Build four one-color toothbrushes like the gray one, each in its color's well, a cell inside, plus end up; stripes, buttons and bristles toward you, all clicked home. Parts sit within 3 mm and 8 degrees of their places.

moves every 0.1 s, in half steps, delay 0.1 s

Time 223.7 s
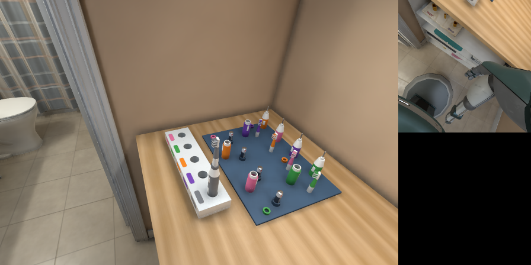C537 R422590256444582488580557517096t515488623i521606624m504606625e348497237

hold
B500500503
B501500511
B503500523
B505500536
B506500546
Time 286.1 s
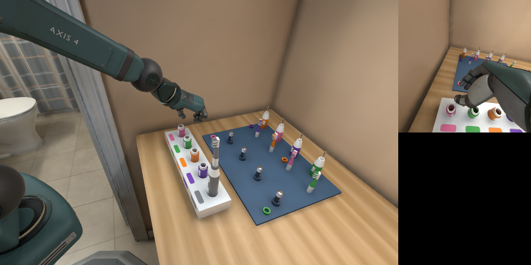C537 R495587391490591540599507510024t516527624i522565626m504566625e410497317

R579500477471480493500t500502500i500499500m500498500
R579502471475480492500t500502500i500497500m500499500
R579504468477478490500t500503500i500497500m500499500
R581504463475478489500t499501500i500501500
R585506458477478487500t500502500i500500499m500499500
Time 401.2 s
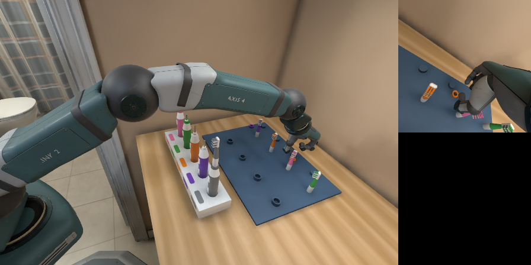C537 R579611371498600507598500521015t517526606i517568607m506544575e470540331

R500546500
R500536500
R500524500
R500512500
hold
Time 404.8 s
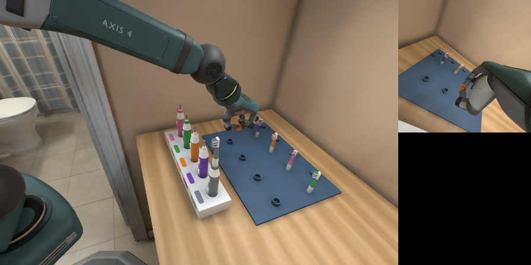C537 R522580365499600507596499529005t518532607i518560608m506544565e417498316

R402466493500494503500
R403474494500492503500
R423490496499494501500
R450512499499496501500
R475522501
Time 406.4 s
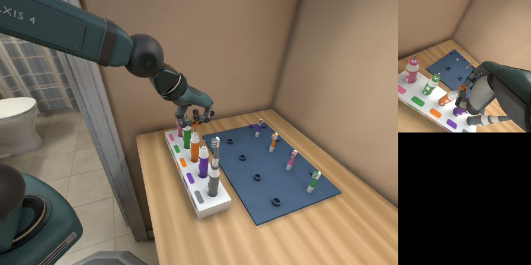C537 R496578362499600506593499538005t518532607i518560608m506544565e398495308

R500514500
R500518500
R500524500
R500526500
R500522500
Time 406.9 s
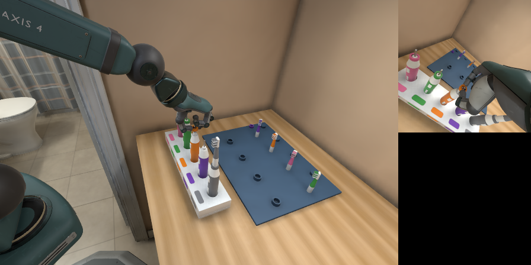C537 R496584362498600506593499538005t518532607i518560608m506544565e400495309

R500516500
R500510500
hold
hold
hold
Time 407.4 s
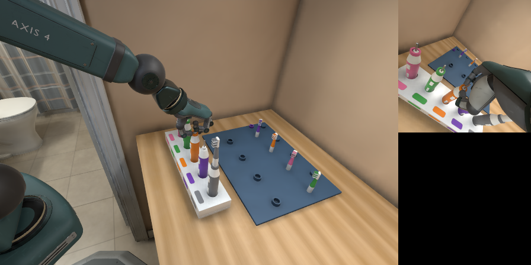C537 R496586362499600506593499538005t518532606i518561608m506544565e401495310

Rt500501499i500498499
Rt500499500i500499500
Rt500498500i500502500
Rt500495501i500504500
Rt499493501i499508499m500500502
Rt499494500i499507500m500500506
Rt499498499i499504500m500500506
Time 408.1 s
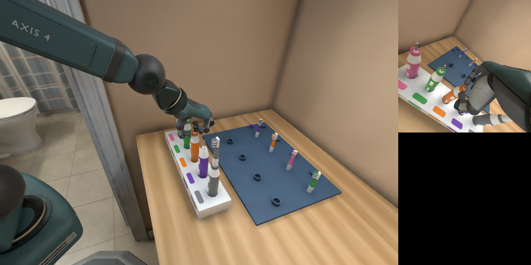C537 R496587362499600506593499538016t517525607i517568607m506544567e401495310

Rm500500506
R500488500m500500504
R501466501m500500503
R510446509500498500500t500501500i500499500
R525436523500496500500
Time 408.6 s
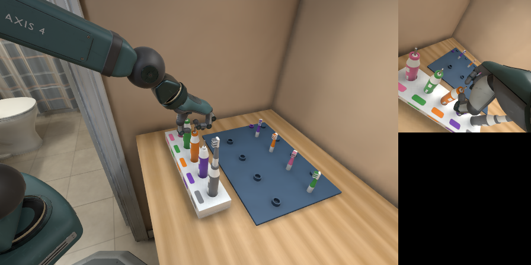C537 R497580363499600506592499538016t517525606i517569608m506543574e400495309

R543454541499494501500
R562492560497492500500
R575524572499490499500
R578538575499490499500
R575542575499492499500
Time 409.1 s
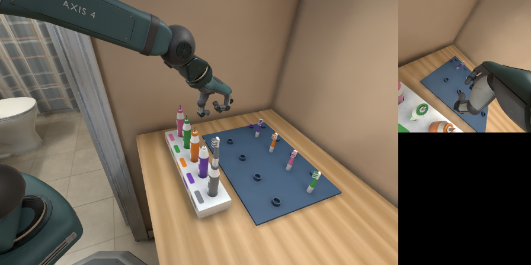C537 R514578379498600503589500545015t517526606i517568608m506544574e418498319

R575542575500492497500
R577542573500492497500
R577542573497492497500
R578542575497492497500
R577542576500492497500
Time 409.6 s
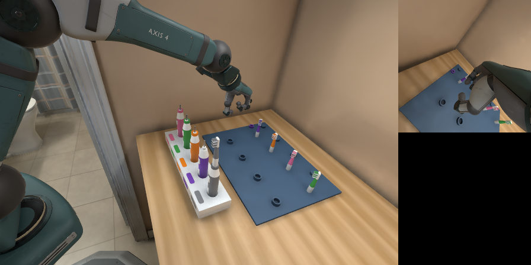C537 R534589399498600501586501552015t517526606i517568608m506544574e441512335

R575542575500494497500
R575540572500494497500
R566536564500494497500
R552528549
R532518531
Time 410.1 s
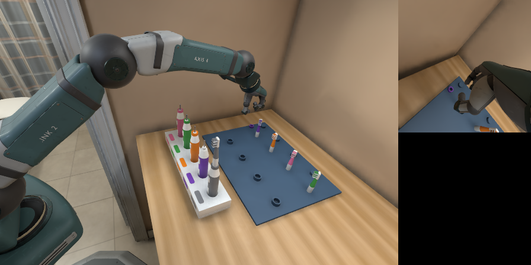C537 R552599417499600499583501556015t517526606i517568608m506544574e458535349

R512508513
hold
R500498500
hold
R500508500
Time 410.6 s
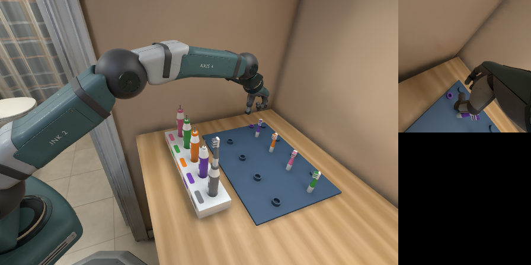C537 R553600419500600500583500556015t517526606i517568608m506544574e459537350

R500524500
R501540501
R503554500
R501558499
R501556499
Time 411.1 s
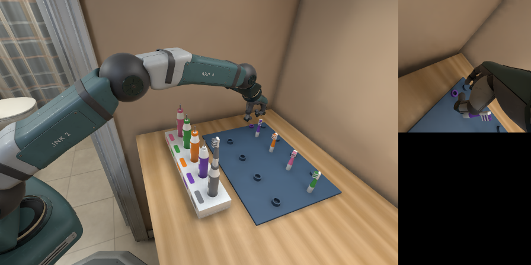C537 R554610419500600500583500556015t517526606i517568608m506544574e460540350

R500544500
R500532500
R500520500
hold
hold
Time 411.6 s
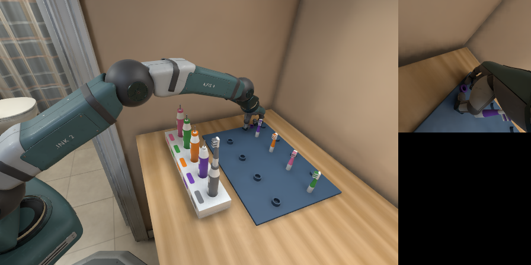C537 R554619419500600500583500556015t517526606i517568608m506544574e462543351

Rt501504500i501495500
hold
Ri501495500
Rt500503500i500495500
Ri500495500
Rt500502500i500495500
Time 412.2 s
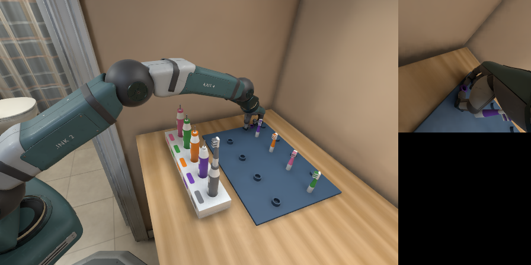C537 R554619419500600500583500556007t518530606i518561608m506544574e462543351

Rt500499499i500499499
Rt500502498i500498498m500500498
Rm500500497
Rt501504499i501497499m500500497
R500498500i501496499m500500497
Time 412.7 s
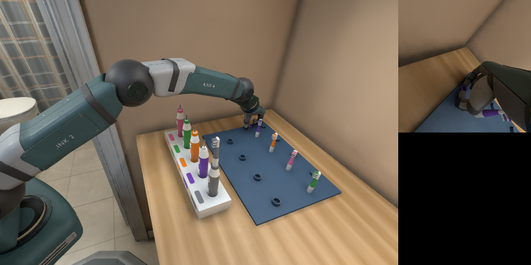C537 R554619419500600500583500556006t518531606i518560607m507544572e462543351

R500492500m500500497
R500484500t500502499m500500497
R497470497
R494456492m500500497
R482438476500502500500
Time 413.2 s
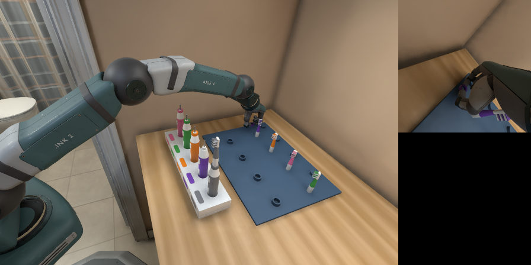C537 R554614418500600500583500556005t518532606i518560608m507544568e460540350

R469424456
R455424439500504500500m500501498
R448436429500506500500
R443448423499506501500
R440454417499506501500
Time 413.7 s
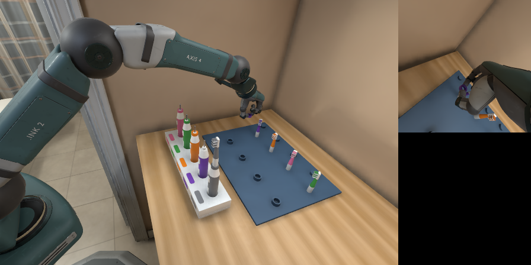C537 R543596404501600501585499553005t518532606i518560608m507545564e447517338

R440458414499508501500
R440462414499508501500
R438464416499508501500
R438464413499508501500
R438462413499510501500
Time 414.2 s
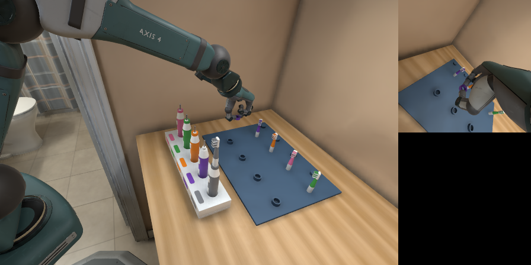C537 R527585381501600501588499547005t518532606i518560608m507545564e427502323

R438462413499510501500
R440462414499512501500
R441464413499512501500
R443470414497512503500
R444480421497512503500
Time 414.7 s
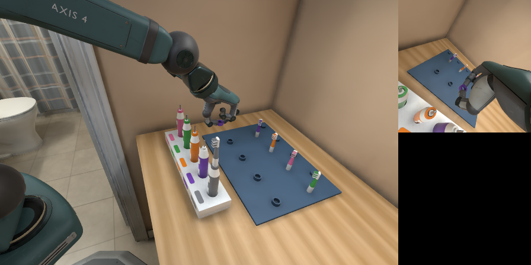C537 R510576358501600501593499538005t518532606i518560608m507545564e405495311

R461502441499510501500
R479520463499506501500
R493518483
R498506493
hold
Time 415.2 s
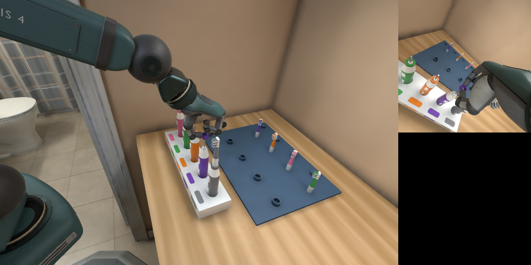C537 R503577347500600500595500532005t518532606i518560608m507545564e398495308

R501500499
hold
hold
R500502500
R500506500
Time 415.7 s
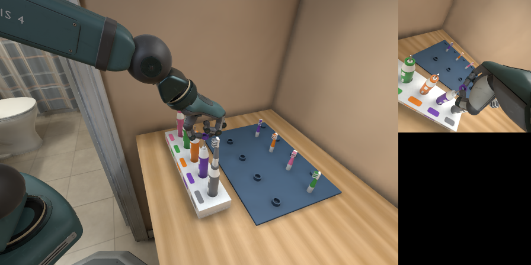C537 R503577347500600500595500532005t518532606i518560608m507545564e398495308

R500510500
R499510499
R499510499
R500512500
R501516501
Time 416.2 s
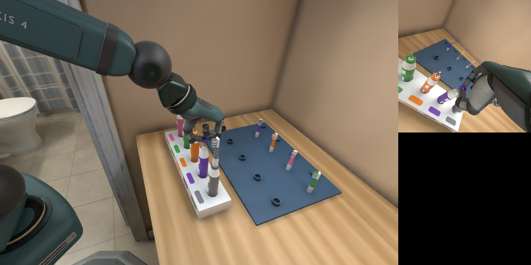C537 R503579347500600500595500532005t518532606i518560608m507545564e398495308

R500520500t499501499i501495497
R500524500
R500526500
R500522500
R500512500
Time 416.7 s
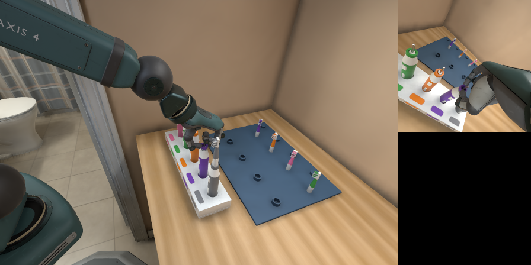C537 R503586347500600500595500532006t518532606i519560608m507545564e401495309

R500506500
hold
hold
Ri500496498
Rt500501500i500499500
Rt500499500i500501500
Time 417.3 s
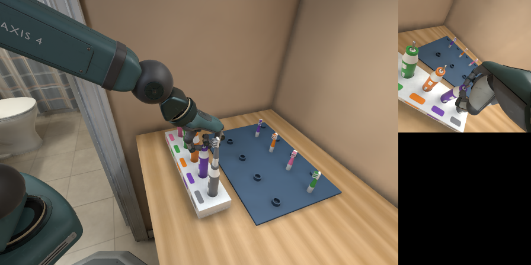C537 R503586347500600500595500532006t518532606i518560608m507545564e402495309

Rt500496501i500503500
Rt500494501i500505500
Rt499492500i499508500m500499504
Rt499497500i499506500m500500506
Rt499499499m500500506
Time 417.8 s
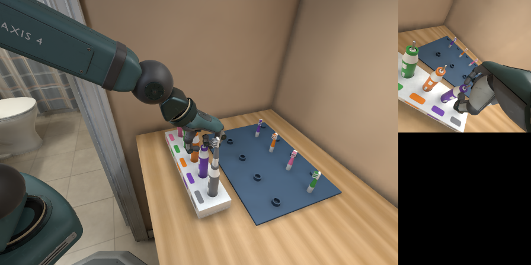C537 R503587347500600500595500532017t517524607i518568608m507544567e402495309

R500498500i499500500m500500506
R500486500
R500474500
R499460499m500500501
R501450499
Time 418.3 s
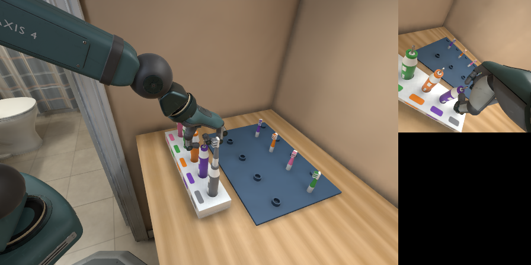C537 R503583347500600500595500532016t517525606i517568608m507544573e400495309

R500454500
R500468500m500500501
R500484500
hold
R501498501
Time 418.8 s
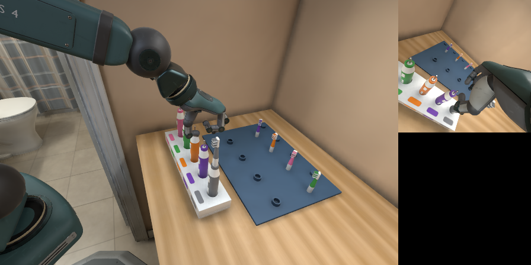C537 R503574347500600500595500532016t517525606i517568608m507544574e397495308

hold
R500500500
Rt501498504i500504506m499500504
Rt501489514i500515515m499505522
Rt500475517i501528516m498528543
Rt499468512i503531509m497551544
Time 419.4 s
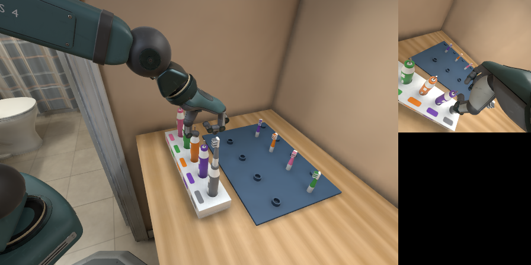C537 R503574347500600500595500532029t518518616i516579620m507545589e397495308

Ri505520501m496550527
Rt498487500i504509499m501537508
Rt498495499m501519501
Rm502509499
hold
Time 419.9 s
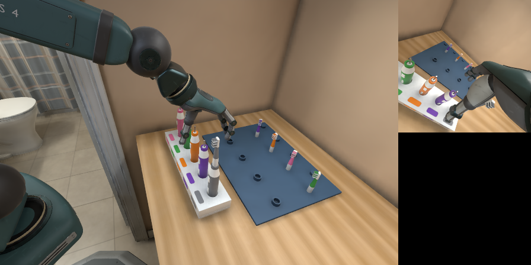C537 R503574347500600500595500532096t515489623i521606624m503605626e397495308

R503500500t500506501i500495501m500495499
R519494506499496499500t500511501i500488501m500488500
R541490515494492498500t500514501i500486501m500487501
R565488523490484496500t500512500i500488500m500487500
R581488529484476494500t500511500i500489500m500488500
